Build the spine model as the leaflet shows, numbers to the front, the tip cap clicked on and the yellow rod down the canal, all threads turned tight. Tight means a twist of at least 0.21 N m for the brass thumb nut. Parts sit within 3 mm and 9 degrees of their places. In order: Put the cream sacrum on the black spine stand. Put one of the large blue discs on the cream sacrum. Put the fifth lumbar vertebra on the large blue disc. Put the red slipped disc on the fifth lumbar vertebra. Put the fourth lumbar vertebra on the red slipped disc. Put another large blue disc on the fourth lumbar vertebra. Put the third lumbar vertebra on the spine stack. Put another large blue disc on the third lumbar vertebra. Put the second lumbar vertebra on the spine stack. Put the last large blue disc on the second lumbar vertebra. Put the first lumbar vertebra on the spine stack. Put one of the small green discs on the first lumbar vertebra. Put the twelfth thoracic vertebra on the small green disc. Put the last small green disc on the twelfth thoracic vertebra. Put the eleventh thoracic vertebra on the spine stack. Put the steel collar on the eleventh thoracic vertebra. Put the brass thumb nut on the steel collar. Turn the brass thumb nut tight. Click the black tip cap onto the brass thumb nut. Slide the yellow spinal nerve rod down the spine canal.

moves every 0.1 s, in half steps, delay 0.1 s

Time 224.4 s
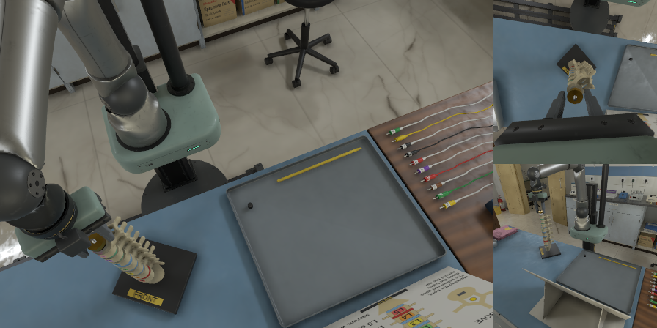C561 R426645294500600500568500574037e418578384

R500500500500384500500
R500500500500384500500
R498500501502384499500
R500500500502384499500
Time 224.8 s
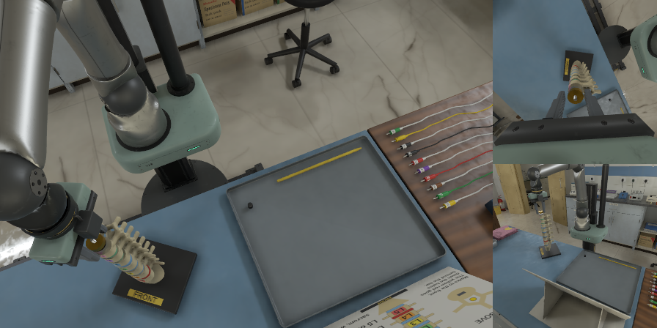C561 R426645294499600500485500599037e417578384

R500500500499384498500
R500500500499384498500
R500500500500384500500
R502500499500384500500
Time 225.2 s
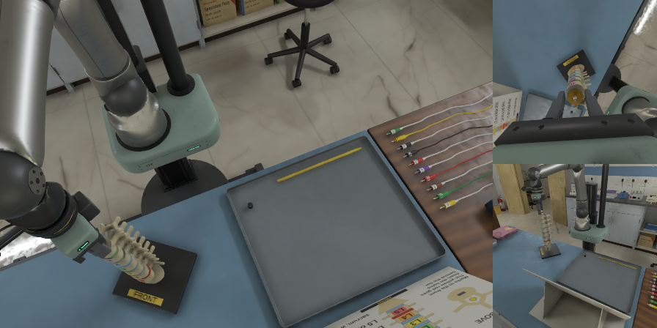C561 R426645294500600500413500550037e416578384

R500500500500384500500
R497500499500384500500
R500500500500384500500
R500500500500384500500
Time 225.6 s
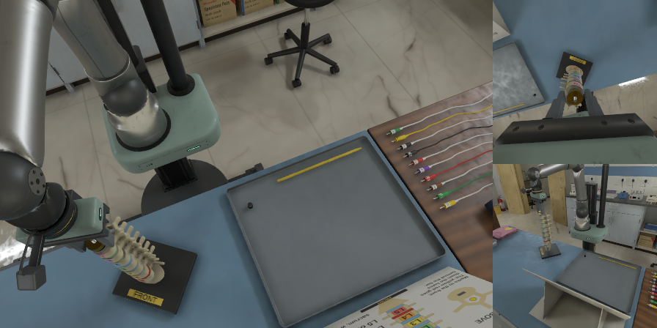C561 R426645294500600500407500463037e416578384

R500500500500384500500
R500500500500384500500
R500500500500384500500
R500500500500384500500
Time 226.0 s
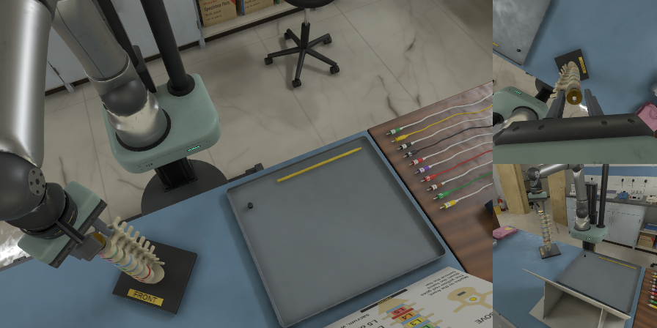C561 R426645294500600500471500404037e415578384

R500500500500384500500
R500500500500384500500
R500500500500384500500
R500500500500392500500
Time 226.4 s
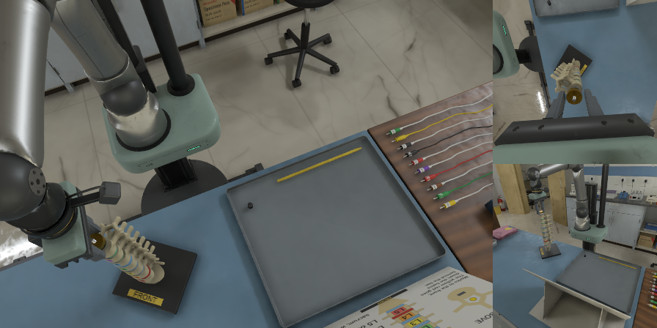C561 R426645294500600500556500417037e415578384

R500500500499434498500
hold
R500500500500498500500
hold
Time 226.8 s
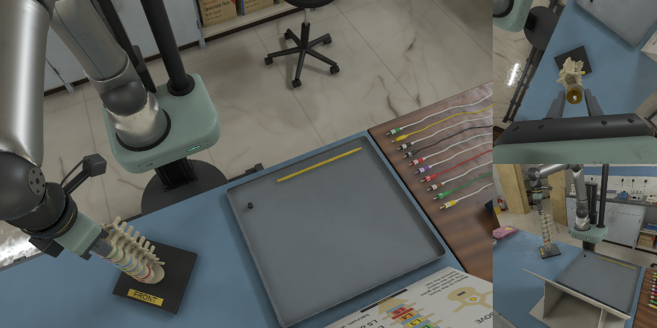C561 R426645294500600500584500446037e414578384

R500500500500508500463
R500500500500550500500
R500500500500594500500
R502500499500614500500
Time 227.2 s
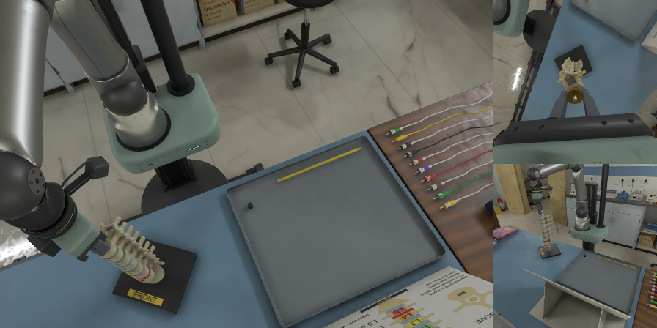C561 R426645294500600500567500426028e414578384

R502500499500616500500
R502500499500616500500
R502500499500618500500
R502500499500618500500
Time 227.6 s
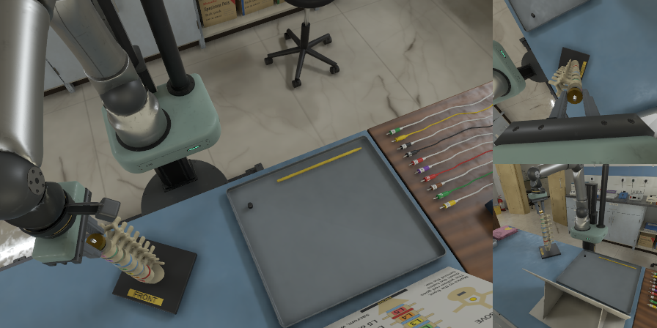C561 R426645295500600500496500400028e415578384

R502500499500616500500
R502500499500616500500e512500499
R502500499500616500500
R502500499501616502500
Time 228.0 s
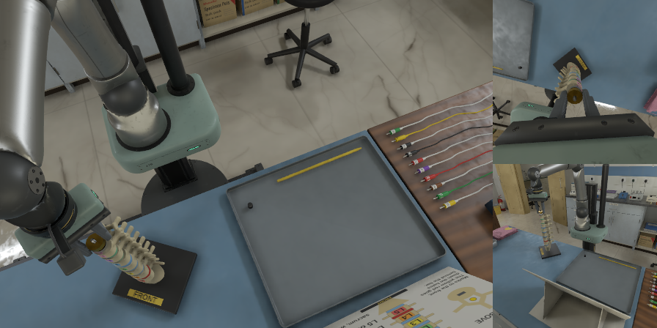C561 R426645295500600500413500450028e416577384

R501500497501616502500
R501500497498616501500
R501500497498616501500
R501500497500616500500
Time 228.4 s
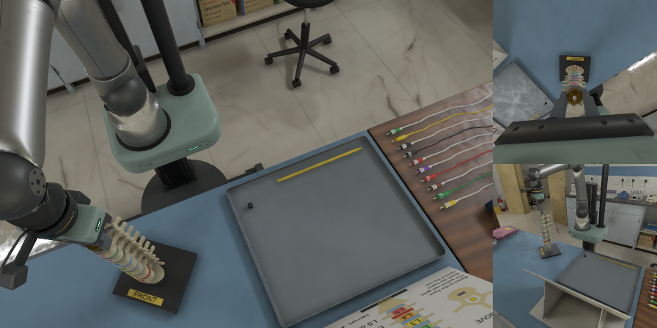C561 R426645295500600500407500537028e417578384

R501500497500616500500
R501500497500618500500
R501500497501616502500
R499500498501616502500
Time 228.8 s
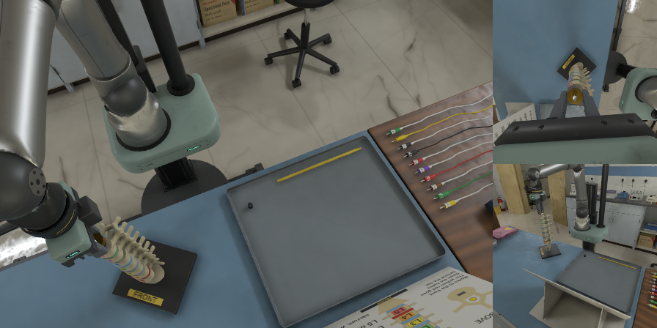C561 R426645295500600500471500596028e417578384

R499500498498616501500
R499500498498616501500
R500500500500616500500
R500500500500616500500
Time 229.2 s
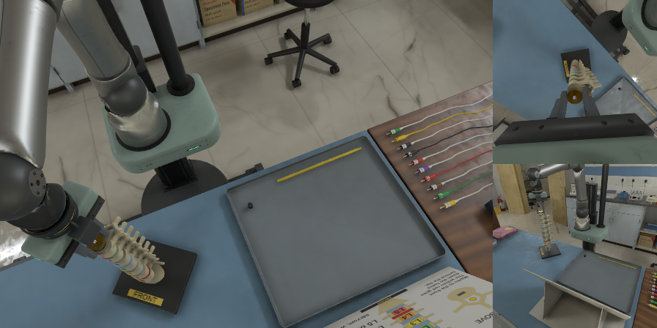C561 R426645295500600500556500583028e418578384

R500500500500608500500
R500500500501566502500
R500500500501522502500
R500500500500504500500
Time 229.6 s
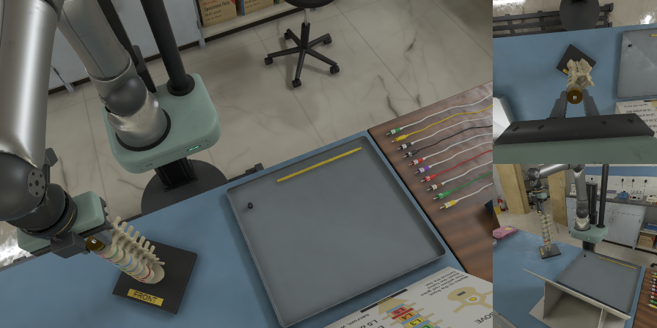C561 R426645294500600500594499535028e418578384

hold
R500500500500492500510
R500500500500454500509
R500500500500412500500
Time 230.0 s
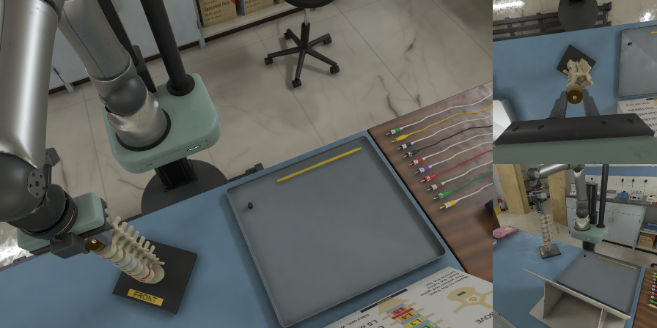C561 R426645294500600500594500535038e418578384

R500500500500394500500
R500500500499390498500
R500500500499390498500
R500500500500390500500
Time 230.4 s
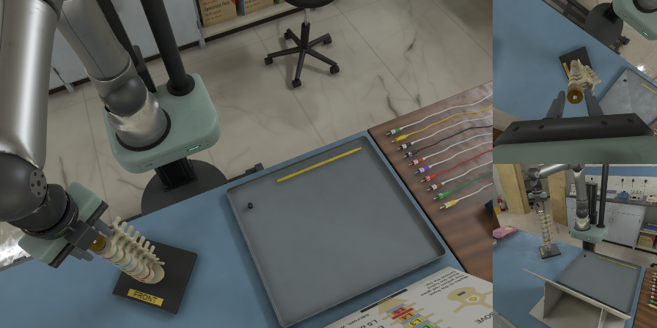C561 R426645294500600500534500594037e417578384

R502500499500390500500
R500500500500390500500
R498500501500390500500
R500500500500390500500
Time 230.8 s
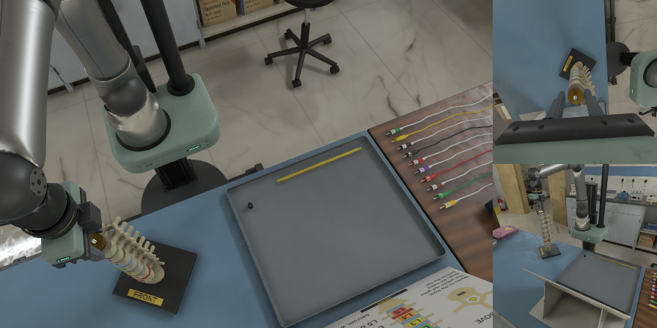C561 R426645295500600500452500588037e416578384

R502500499500392500500
R500500500500392500500
R500500500500390500500
R500500500500390500500
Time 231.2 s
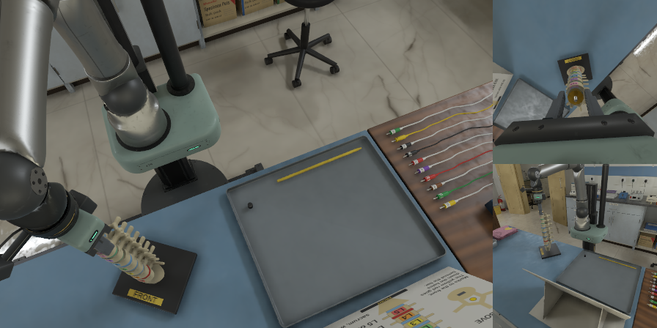C561 R426645294500600500403500522037e416577384

R500500500500390500500
R500500500500390500500
R500500500500390500500
R499500498500390500500
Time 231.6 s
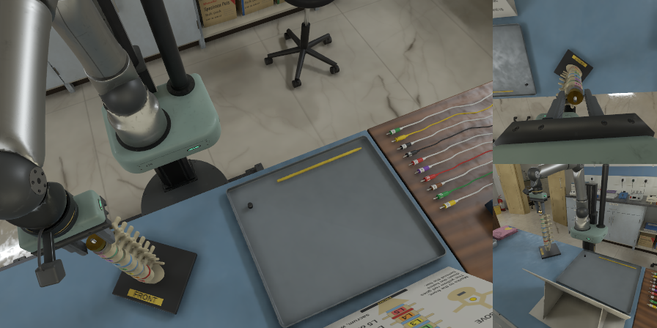C561 R426645295500600500413500450037e415577384

R500500500500390500500
R500500500500392500500
R500500500500392500500
R500500500500390500500
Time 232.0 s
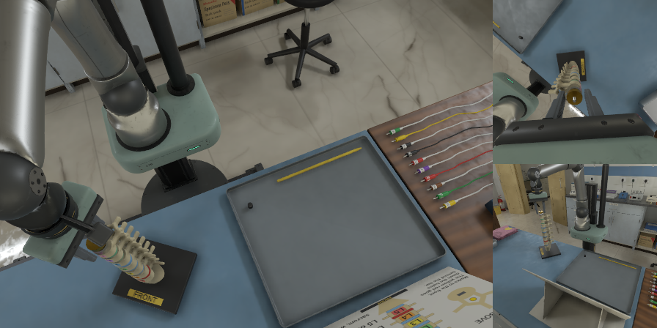C561 R426645294500600500490500401037e415577384

R500500500500390500500
R500500500500390500500
R500500500500390500500
R500500500500398500500
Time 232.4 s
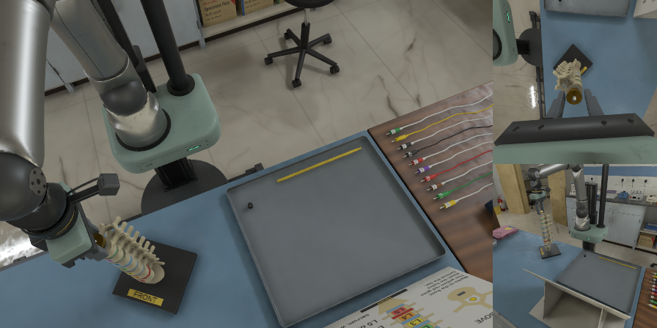C561 R426645294500600500568500427037e414577384

R500500500500438500500
hold
R500500500500498500500
R500500500
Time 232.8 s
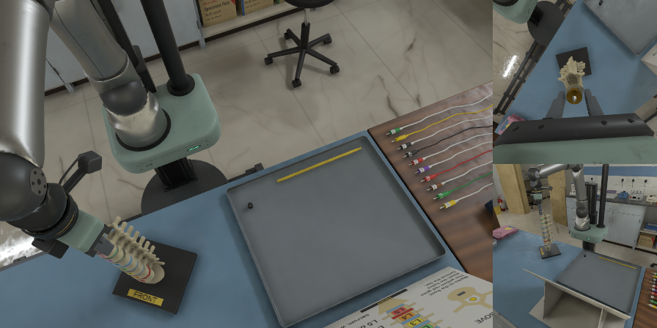C561 R426645294500600500591500458037e414577384

R500500500500508500463
R500500500500548500500
R500500500500590500500
R502500499500606500500
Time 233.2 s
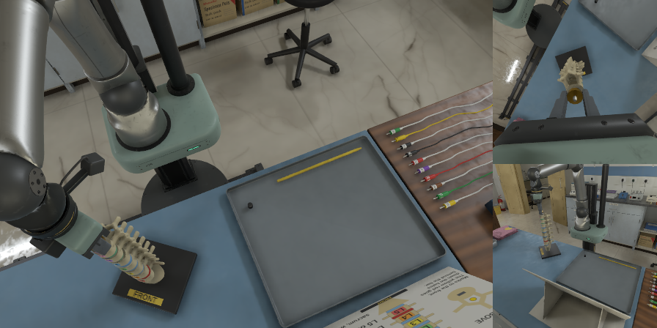C561 R426645294500600500577500436028e414577384

R502500499500610500500
R502500499500612500500
R502500499498612501500
R502500499498612501500e508502502
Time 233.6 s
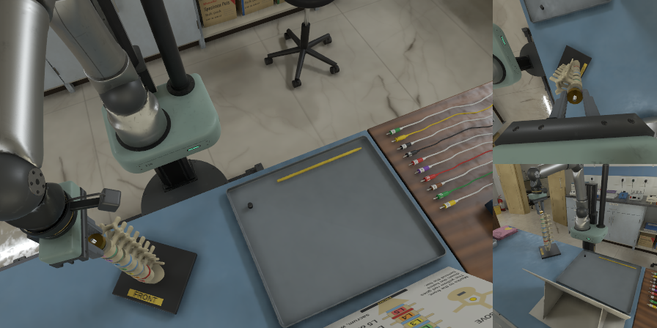C561 R426645295500600500503500400028e415577384

R502500499500610500500
R502500499500610500500
R502500499500612500500
R502500499500612500500
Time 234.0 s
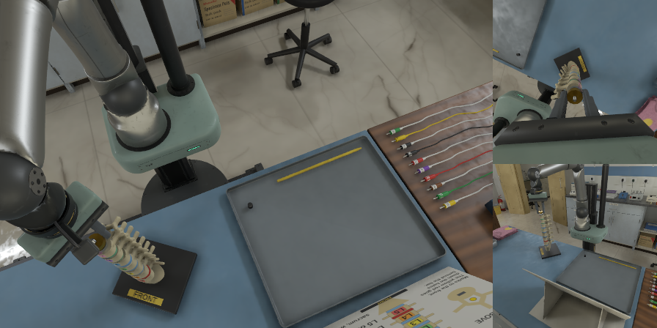C561 R426645295500600500427500432028e416578384

R501500497498610501500
R501500497498610501500
R501500497500612500500
R501500497500612500500
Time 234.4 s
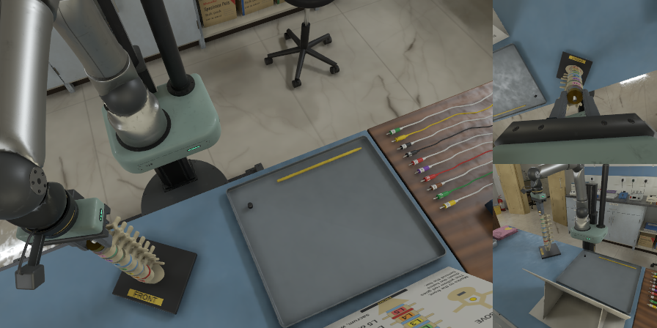C561 R426645295500600500400500510028e416578384

R501500497500612500500
R501500497500612500500
R501500497501612502500
R501500497501610502500
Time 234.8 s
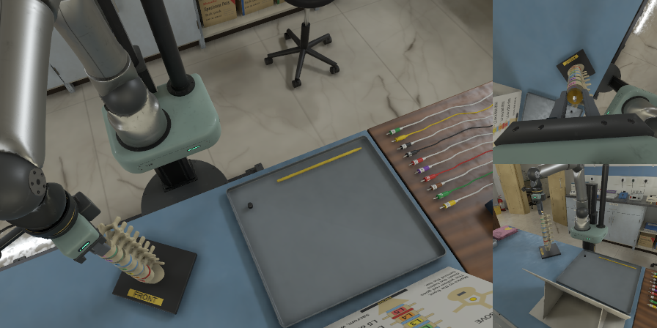C561 R426645295500600500442500582028e417578384

R501500497498608501500
R500500500498590501500
R500500500500570500500
R499500498500562500500
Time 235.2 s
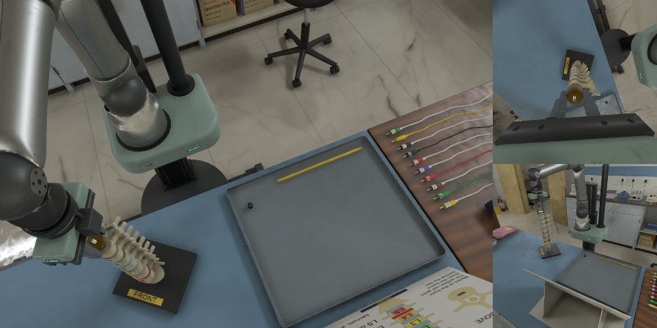C561 R426645295500600500511500599030e417578384

R500500500500556500500
R502500499500536500500
hold
hold
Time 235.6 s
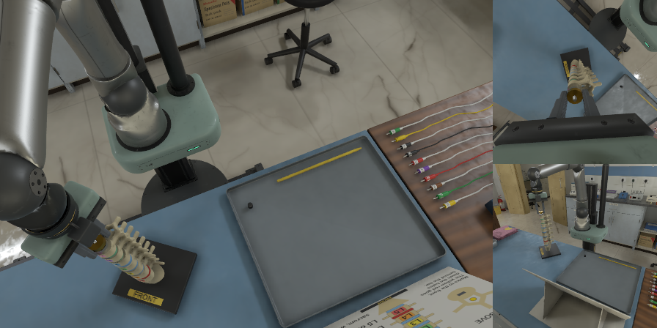C561 R426645295500600500543500590028e417578384

R500500500500522500500
R500500500500542500500
R500500500500530500500
hold
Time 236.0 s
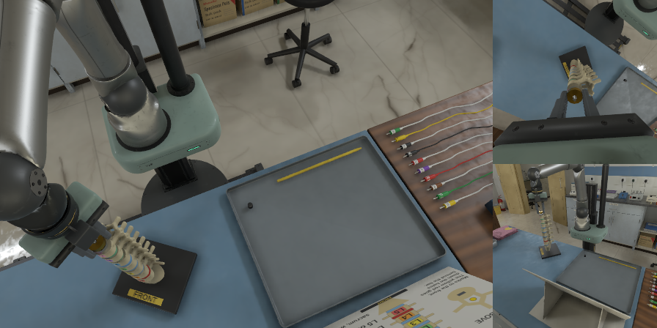C561 R426645294500600500559500581027e417578384

hold
R498500501500504500513
hold
hold
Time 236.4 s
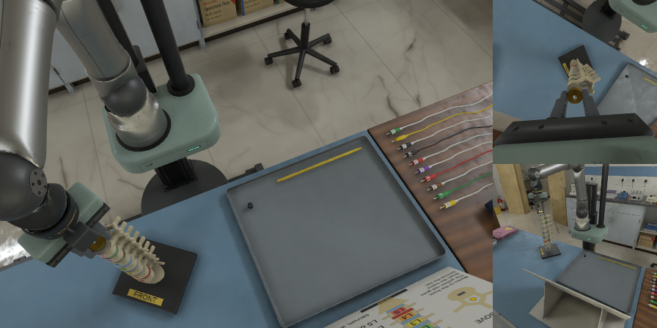C561 R426645294500600500560500580040e417578384

hold
R500496500
R500472500
R506452498500498500500
